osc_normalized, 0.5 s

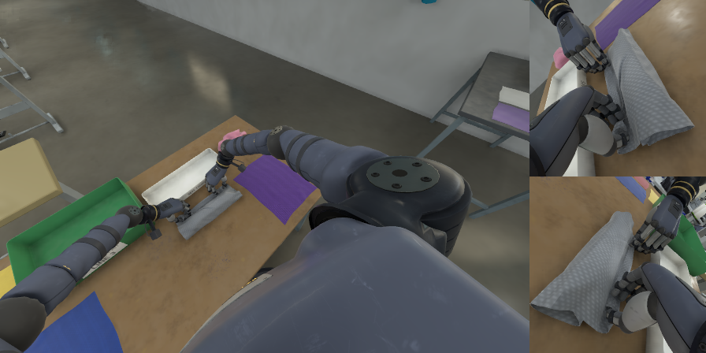R 567 -152 16, 0 2 -100, -8 100 2, 21, tips 15 29 124, 21 65 126, 4 65 125, -12 65 122, -27 67 109. L 551 45 15, 1 -2 -100, -18 98 -2, 20, tips 15 -30 124, 21 -65 125, 4 -65 125, -12 -65 121, -27 -67 109. Base. Head -40 56. Camera 104 -45 750, 43 -36 -83, -64 -77 0

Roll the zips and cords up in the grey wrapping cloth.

[0.003, -0.027, -0.004, 0.000, 0.000, 0.000, 0.18, 0.000, -0.050, -0.002, 0.000, 0.033, 0.000, 0.000, 0.024, 0.000, 0.000, 0.031, 0.000, 0.001, 0.032, 0.000, -0.005, 0.026, -0.001, 0.000, 0.000, 0.000, 0.15, 0.005, 0.055, -0.001, 0.000, -0.046, -0.001, 0.000, -0.024, 0.001, 0.000, -0.035, 0.000, 0.001, -0.032, 0.000, 0.000, 0.000, 0.000, 0.000, 0.000]
